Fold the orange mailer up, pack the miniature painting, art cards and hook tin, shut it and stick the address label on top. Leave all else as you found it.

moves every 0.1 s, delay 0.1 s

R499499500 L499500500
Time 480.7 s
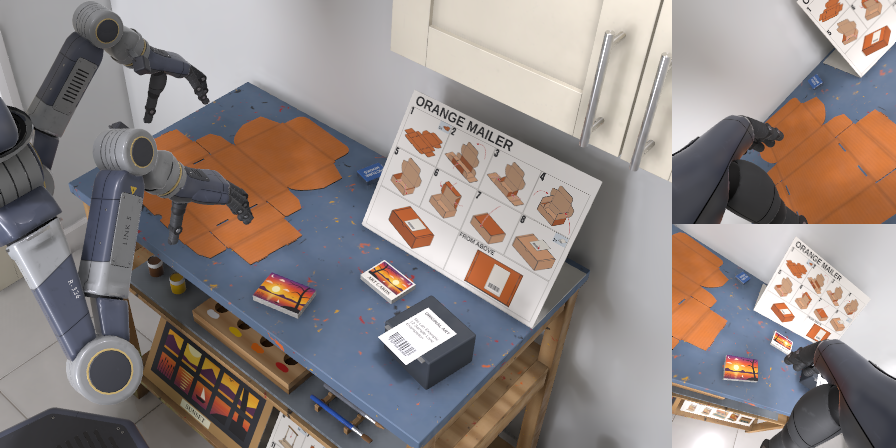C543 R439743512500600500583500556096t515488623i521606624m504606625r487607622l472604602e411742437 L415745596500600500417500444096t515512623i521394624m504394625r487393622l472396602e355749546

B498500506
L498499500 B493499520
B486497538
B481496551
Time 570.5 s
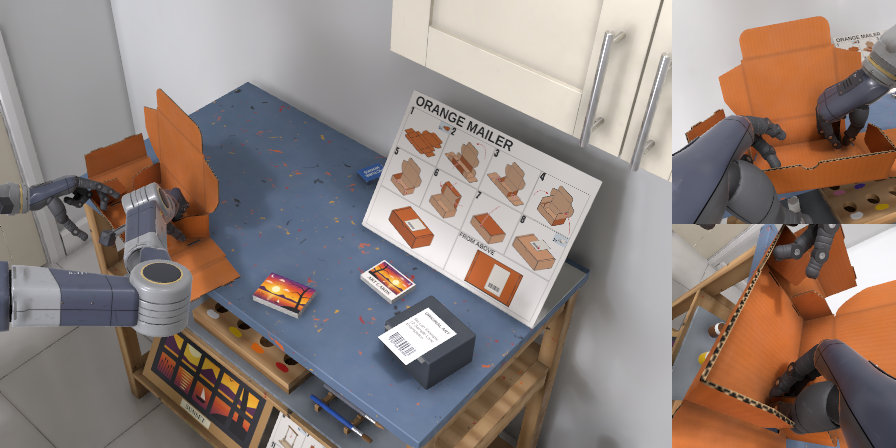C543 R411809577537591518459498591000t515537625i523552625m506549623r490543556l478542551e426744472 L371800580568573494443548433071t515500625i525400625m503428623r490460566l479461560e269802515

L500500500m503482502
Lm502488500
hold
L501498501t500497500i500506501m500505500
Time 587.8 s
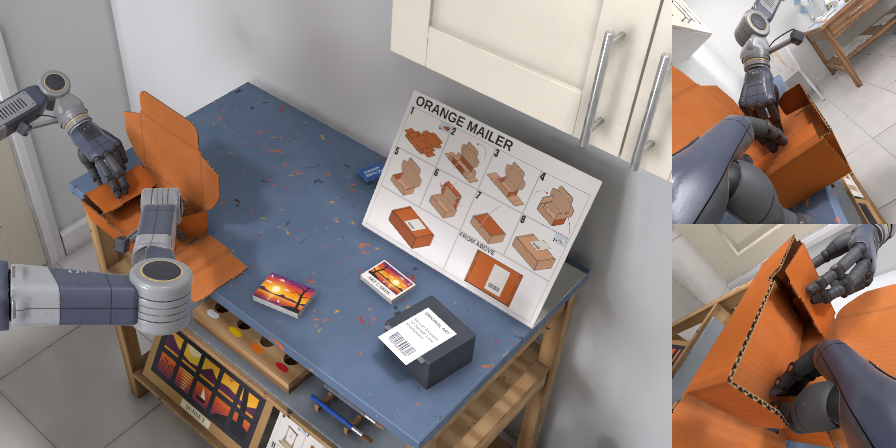C543 R411809577532591526441498581000t516537625i523552626m506549623r490543556l478542551e426742471 L372802604527593474435538566081t515501624i524405625m506405625r490459566l478461559e293772582

L503505498497499498500t500495500i500503500m500502500
L504506498499500499500t500493501i500505501m500504500r500500499l501500499
L503506498503500503500t500494500i500507500m500507500r500500498
L501505499505500505500r500500497l501500498
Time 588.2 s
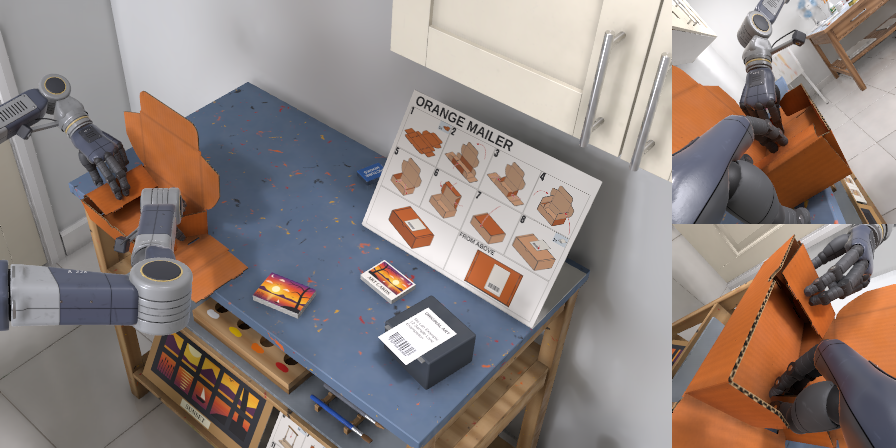C543 R411809577532591526441498581000t516537625i523552626m506549623r490543556l478542551e426742471 L373803603529591472435540565073t515494624i524406625m506406625r490459566l478461559e294773582

L500504500t500495500i499505500m500505500
Ll500500499
L500503501i500503501
hold
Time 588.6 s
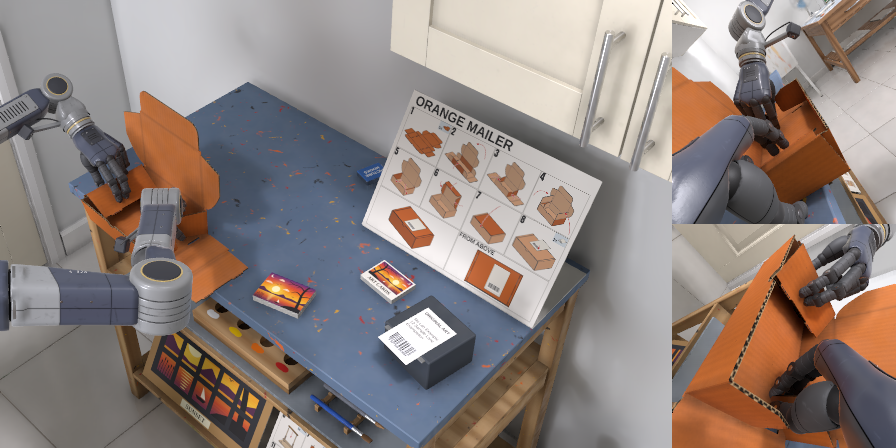C543 R411809577532591526441498581000t516537625i523552626m506549623r490543556l478542551e426742471 L373804603525594476434535566062t515488625i524411625m506411625r490459563l479461557e294773582

hold
hold
hold
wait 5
L502502498506500506500r500500499l500500499e497498503
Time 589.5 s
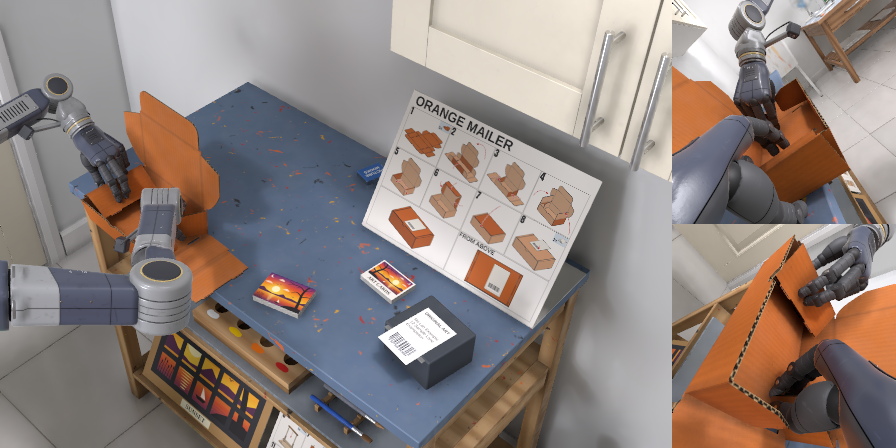C543 R411809577532591526441498581000t516537625i523552626m506549623r490543556l478542551e426742471 L373804603525594476434535566061t515488625i524411626m507411625r490459563l479461557e294773582

L503502497511500512500
L504502497513499514500
L504502497513499514500
L503502497513500514500
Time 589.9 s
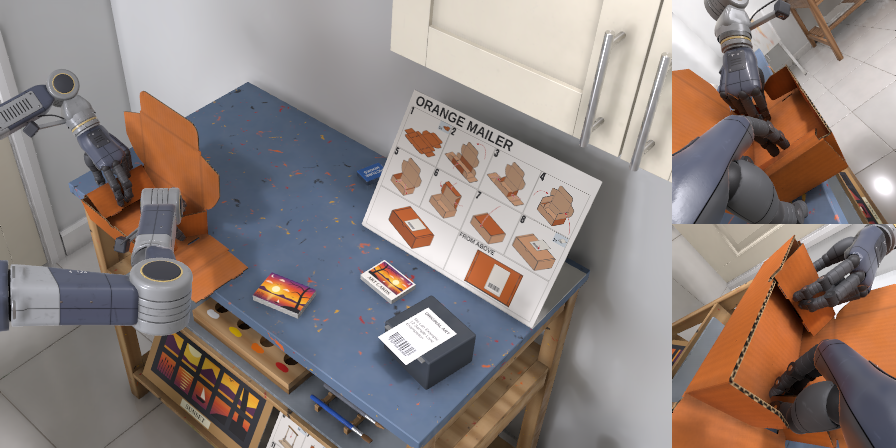C543 R411809577532591526441498581000t516537625i523552626m506549623r490543556l478542551e426742471 L374804603513598488430518569061t515488625i524411626m506412625r490460562l478461556e294771583

L503502497513500514500
L502502497513500514500
L502502498513500514500
L502502498513500514500
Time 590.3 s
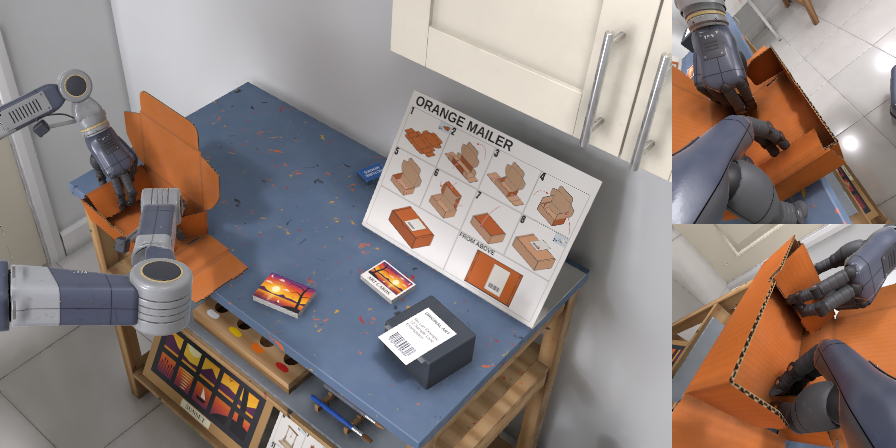C543 R411809577532591526441498581000t516537625i523552626m506549623r490543556l478542551e426742471 L375803602491599509430487570061t515488625i524412626m506412625r490460562l478461556e297767584

L501504498513500514500
L501505499514500514500
L500505499513500514500
L499506501508500509500t500495500i500506500m500504501
